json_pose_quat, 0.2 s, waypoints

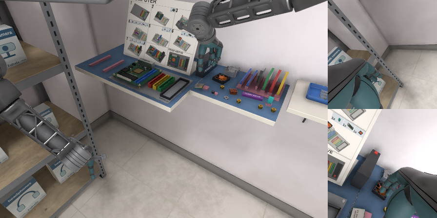R 365 -326 990, -2 2 -100, 81 -58 -2, 62, tips 15 9 124, 23 85 125, 6 87 125, -10 40 66. L 75 112 632, -1 0 -100, -88 -48 1, 96, tips 15 12 123, 21 -106 124, 4 -106 125, -13 -107 122. Camera -371 -267 1364, 76 11 -64, 15 -99 0
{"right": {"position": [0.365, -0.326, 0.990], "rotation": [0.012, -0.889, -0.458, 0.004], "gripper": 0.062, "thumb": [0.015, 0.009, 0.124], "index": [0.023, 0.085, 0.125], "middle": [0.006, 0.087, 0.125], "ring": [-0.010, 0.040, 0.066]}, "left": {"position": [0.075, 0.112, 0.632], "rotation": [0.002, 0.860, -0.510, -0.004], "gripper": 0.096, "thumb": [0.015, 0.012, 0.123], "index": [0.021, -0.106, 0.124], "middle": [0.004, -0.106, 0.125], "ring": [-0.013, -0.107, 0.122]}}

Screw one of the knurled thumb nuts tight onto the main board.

{"right": {"position": [0.370, -0.373, 0.951], "rotation": [0.007, -0.866, -0.500, 0.000], "gripper": 0.041, "thumb": [0.015, 0.021, 0.124], "index": [0.023, 0.073, 0.125], "middle": [0.006, 0.075, 0.125], "ring": [-0.009, 0.040, 0.066]}, "left": {"position": [0.075, 0.111, 0.632]}}
